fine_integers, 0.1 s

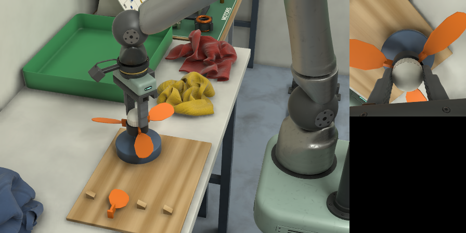R 428 160 108, 0 0 -100, 78 -62 0, 42. Camera 74 1066 816, 22 -77 -59, -96 -27 -1
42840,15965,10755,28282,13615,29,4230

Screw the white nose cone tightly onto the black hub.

42853,15962,10764,28281,13617,29,5730
